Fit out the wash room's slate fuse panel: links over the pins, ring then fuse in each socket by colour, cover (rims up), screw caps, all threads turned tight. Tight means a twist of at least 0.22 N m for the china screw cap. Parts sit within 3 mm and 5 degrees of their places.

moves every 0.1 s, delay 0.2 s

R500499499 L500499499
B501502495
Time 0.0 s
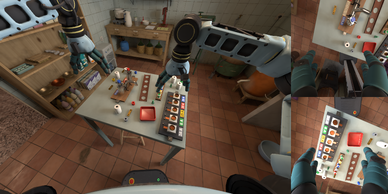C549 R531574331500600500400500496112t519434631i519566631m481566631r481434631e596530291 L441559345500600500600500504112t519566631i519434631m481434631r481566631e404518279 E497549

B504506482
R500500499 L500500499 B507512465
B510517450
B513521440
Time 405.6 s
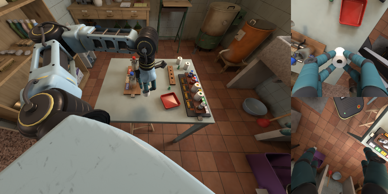C557 R615569255500600500446500584112t519434631i519566631m481566631r481434631e617538184 L502592325500600500542500409016t519516630i519484630m481484631r481516630e423541328 E535557

Lt499494498i501510496m501511496r501489496 B536500429
Lt499493497i501512496m501513495r501487495 B537500429
Lt500491497i501513495m501514494r501485494 B535501431
Li501513495m501514494r501485494 B532500437
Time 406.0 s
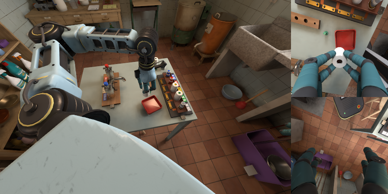C557 R615569254500600500446500584112t519434631i519566631m481566631r481434631e617538182 L502592324500600500542500409016t519516630i519484630m481484631r481516631e426541331 E535557

Lt500492497i501513495m501514494r501486494 B527500447
Lt499494497i501511495m501512495r501488495 B521501459
Lt499495498i501508497m501509496r501491496 B514501472
Li501508497m501509496r501491496 B507500486
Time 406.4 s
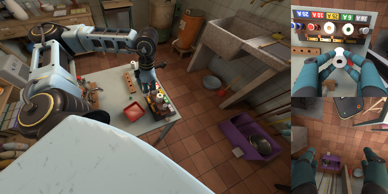C557 R614569254500600500446500584112t519434631i519566631m481566631r481434631e616538182 L501592324499600500542500409016t519516630i519484630m481484631r481516630e423541329 E535557

Li501508497m501510496r501491496
Li501508497m501510497r501491497
hold
hold
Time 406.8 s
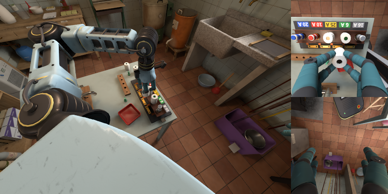C557 R614569254500600500446500584112t519434631i519566631m481566631r481434631e617538182 L501592324500600500542500409016t518516630i519484630m481484630r481516630e426541331 E535557

hold
hold
hold
L500498498500495500500
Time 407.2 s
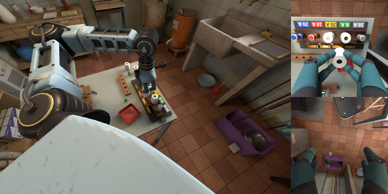C557 R615569254500600500446500584112t519434631i519566631m481566631r481434631e617538182 L502592324499600500542500409016t518516630i519484630m481484631r481516630e426541331 E535557

L502497498500488500500
L506495497500477500500
L509494496500467500500
L512492495500456500500i501510497m501511496r501490496
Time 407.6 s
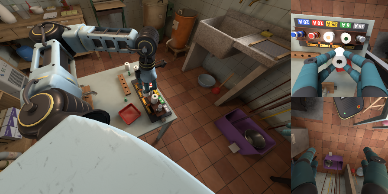C557 R615569254500600500446500584112t519434631i519566631m481566631r481434631e617538182 L503592324499600500553500415016t518516630i519484630m481484631r481516630e427540332 E535557

L513490494500449500500t500493498i501511496m501512495r501488496
L513490493501445500500t500492497i501513495m501514494r501486495e515491505
L513492492501443500500i501513495m501515494r501486495e515489504
L512495490500443500500i501513495r501486495
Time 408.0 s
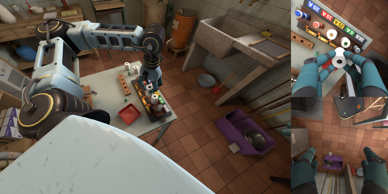C557 R615569254500600500446500584112t519434631i519566631m481566631r481434631e617538182 L507589322499600500591500458016t519516630i519484630m481484630r481516630e432538334 E535557

L511497489500443500500i501513495m501514495r501486495
L510498489500443500500i501513495m501514495r501486495
L509499488500443500500
L508500488500443500500e511494502
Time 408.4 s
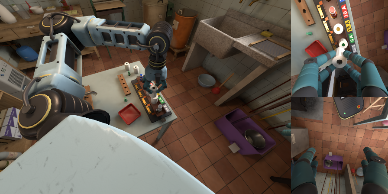C557 R615569254500600500446500584112t519434631i519566631m481566631r481434631e617538182 L511587319500600499596501527016t519516630i519484630m481484630r481516630e437536335 E535557

L508502488500443500500e512492501
L509504488500443500500
L509508489500443500500
L510512490500443500500
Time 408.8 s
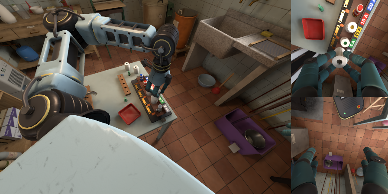C557 R615569254500600500446500584112t519434631i519566631m481566631r481434631e617538182 L515588315500600499557501582016t519516630i519484630m481484631r481516630e441533335 E535557

L510515490500443500500
L509515491500448500500
L508513492500454500500e514498501
L506510493500465500500
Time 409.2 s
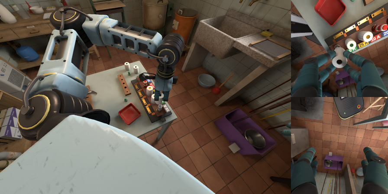C557 R615569254500600500446500584112t519434631i519566631m481566631r481434631e617538182 L519593312500600500492500600016t519516630i519484630m481484631r481516630e446533336 E535557

L504507495500476499500
L501504497500487499500
Lt500494498i501511496m501512495r501488495
Lt500495499i501508497m501509497r501491497
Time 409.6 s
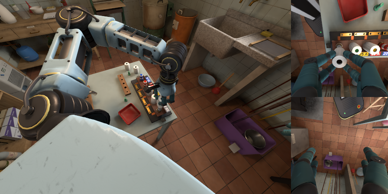C557 R615569254500600500446500584112t519434631i519566631m481566631r481434631e617538182 L521596310500600499459501591016t519516630i519484630m481484631r481516630e449533336 E535557

L499499500i501509497m501509497r501491497
Li501509497m501509497r501491497
Li501509497m501509496r501490496
hold
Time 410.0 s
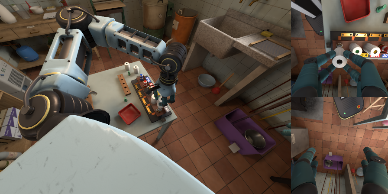C557 R615569254500600500446500584112t519434631i519566631m481566631r481434631e617538182 L521596310501600499458501591016t519516630i519484630m481484631r481516631e449533336 E535557

hold
hold
Re500495500 L499503499501500500500e503497501
L499507498
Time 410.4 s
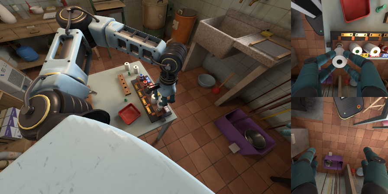C557 R615569254500600500446500584112t519434631i519566631m481566631r481434631e617538182 L521596310501600499458501591016t519516630i519484630m481484630r481516630e449533336 E535557

L499515498
L498523498
L498526499t499494498i501509497m501510497r501490496
L498526499t499493497i501511496m501512496r501488495
